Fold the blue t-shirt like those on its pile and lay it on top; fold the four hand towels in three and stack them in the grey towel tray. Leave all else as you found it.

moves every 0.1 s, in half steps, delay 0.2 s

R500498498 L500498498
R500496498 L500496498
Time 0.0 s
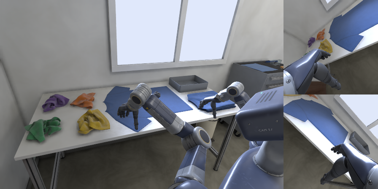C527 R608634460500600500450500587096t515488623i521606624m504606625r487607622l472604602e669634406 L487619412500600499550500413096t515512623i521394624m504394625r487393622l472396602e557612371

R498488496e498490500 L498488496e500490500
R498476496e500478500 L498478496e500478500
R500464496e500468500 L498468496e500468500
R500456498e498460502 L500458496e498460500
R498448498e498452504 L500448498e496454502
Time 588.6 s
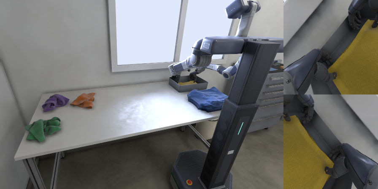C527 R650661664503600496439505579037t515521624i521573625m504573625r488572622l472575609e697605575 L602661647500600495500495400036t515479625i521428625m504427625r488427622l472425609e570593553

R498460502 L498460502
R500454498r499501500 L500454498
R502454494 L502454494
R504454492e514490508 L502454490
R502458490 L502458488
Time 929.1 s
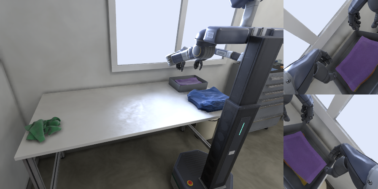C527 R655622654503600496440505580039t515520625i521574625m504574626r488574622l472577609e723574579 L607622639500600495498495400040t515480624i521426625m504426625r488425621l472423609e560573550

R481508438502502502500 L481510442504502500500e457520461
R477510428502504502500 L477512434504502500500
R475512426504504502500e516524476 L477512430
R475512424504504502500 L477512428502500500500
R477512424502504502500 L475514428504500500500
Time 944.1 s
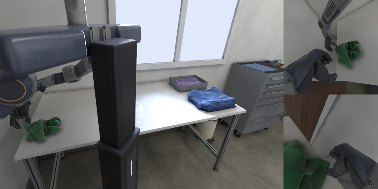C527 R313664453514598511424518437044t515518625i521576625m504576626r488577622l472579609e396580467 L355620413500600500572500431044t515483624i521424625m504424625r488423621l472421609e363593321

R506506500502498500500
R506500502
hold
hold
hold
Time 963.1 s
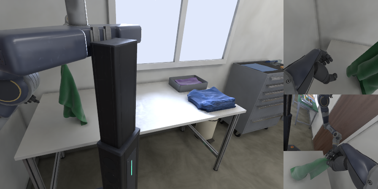C527 R382560478495599489468488406000t518543624i524556625m504550627r488547622l472549609e450558518 L347613448542577549576500435044t515483624i521424625m504424625r488423621l472421609e365601333

hold
hold
hold
hold
hold
hold
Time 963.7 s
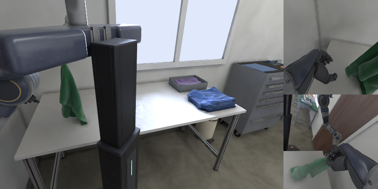C527 R382560478495599489468488406000t518543624i524556625m504550627r488547622l472549609e450558518 L347613448542577549576500435044t515483624i521424625m504424625r488423621l472421609e365601333

hold
hold
hold
hold
hold
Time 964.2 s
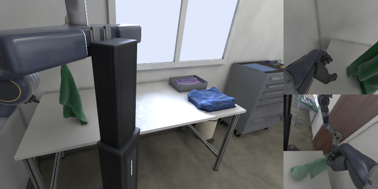C527 R382560478495599489468488406000t518543624i524556625m504550627r488547622l472549609e450558518 L347613448542577549576500435044t515483624i521424625m504424625r488423621l472421609e365601333

hold
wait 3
R502498496500496500500e500488502 L502498500500504500500
R502498496500492498500e502478504 L504496504500510500500
R502496496502490500500e500480504 L502494506500514500500
R504498496502488500500 L502494508500518500500
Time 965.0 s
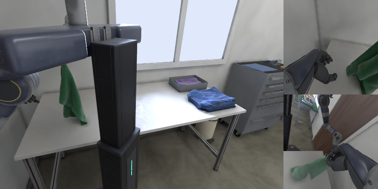C527 R382560478496599489470488405000t518543624i524556625m504550627r488547622l472549609e451555518 L348613448543577548575500433044t515483624i521424625m504424625r488423621l472421609e363600334

R504498494502484500500e494480502 L504494510500522500500
R504498494500484500500 L504494512500524500500
R506498494502484498500e494480502 L506494512502524500500
R506498492502484498500 L508494512502522500500e476478520
R506496492502484500500e490480500 L506492512500522500500
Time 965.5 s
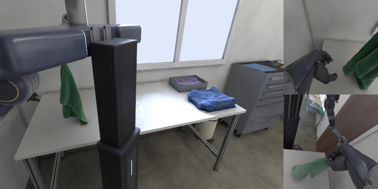C527 R383560478498599489482489402000t518543624i524556625m504550627r488547622l472549609e450550519 L348611451551577539560500420044t515483624i521424625m504424625r488423621l472421609e356595338

R506496492502482500500e490478500 L506492512500524500500
R506498494502484500500e492482500 L508494512500524500500
R504498494500484500500e490480500 L508494512500524500500
R504498494502484498500 L508494512500522500500
R506496494502484498500 L508494512500522500500
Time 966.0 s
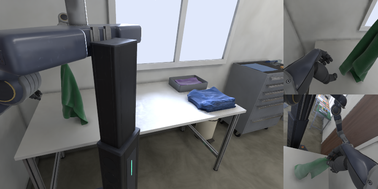C527 R384560476500600491497491400000t518543624i524556625m504550627r488547622l472549609e448545519 L350610455559577526541500409044t515483624i521424625m504424625r488423621l472421609e350589345

R506496492502484500500e484490498 L508492512502524500500
R506498492502482502500e488486498 L512494514500524500500
R506498492504482500500e490482498 L512494514500524502500
R506498492504482500500e490482498 L512496512500524502500
R504498492504482502500e486476496 L512494512500522502500
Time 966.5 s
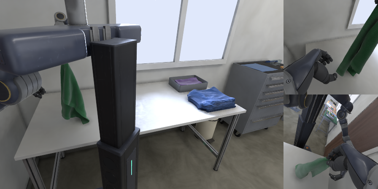C527 R385559475501600493513493401000t518543624i524556625m504550627r488547622l472549609e444541518 L353609458563577512519500402044t515483624i521424625m504424625r488423621l472421609e347584354

R504498492504484502500e488478496 L512494514500522504500
R506498492504484500500e488482496 L514496514500524502500
R506496492502482500500e488482496 L514494514502524502500
R506498492502482500500e490482496 L514494514500522502500
R506498492504484502500e492480496 L516494514500522502500
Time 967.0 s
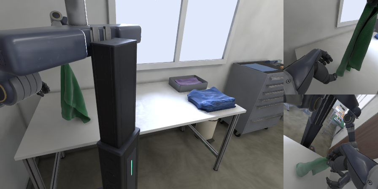C527 R386559474501600497529497404000t518543624i524556625m504550627r488547622l472549609e442535518 L356608462563578498496500400044t515483624i521424625m504424625r488423621l472421609e346579366

R506498494504484502500e494480496 L516496512500522502500
R506498494504486500500 L514496510500520502500
R504498492502488500500e492488496 L512496508500516502500
R504498494502490500500 L510498506500512502500
hold
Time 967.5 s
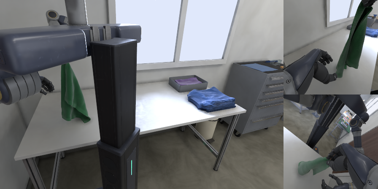C527 R387559473501600500543499410000t518543624i524556625m504550627r488547622l472549609e440531517 L359607466560579485476500403044t515483624i521424625m504424625r488423621l472421609e347574377

R502498496
L500498496
hold
hold
hold
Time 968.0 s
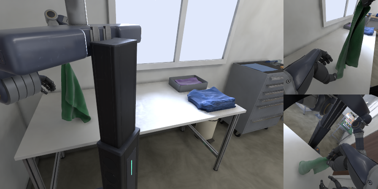C527 R387559473501600500546500411000t518543624i524556625m504550627r488547622l472549609e440530516 L360607466558579483472500404044t515483624i521424625m504424625r488423621l472421609e347573378

hold
L502500494
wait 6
L506498490500496498500t500506500i500494500m500494500r500494500l501496500
L512498482500492496500
L516500474500486494500l500496500
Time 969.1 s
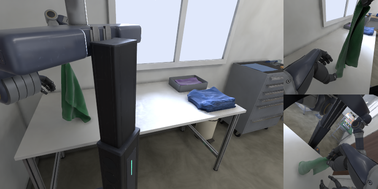C527 R387559473501600500546500411000t518543624i524556625m504550627r488547622l472549609e440530516 L360607466559579483473500404045t515483624i521424625m504423625r487423621l472421609e347574377

L522500470500482494500l500497500
L525500468500480492500
L528500470500480490500
L528502476500478490500e509532448
L528502482500478490500
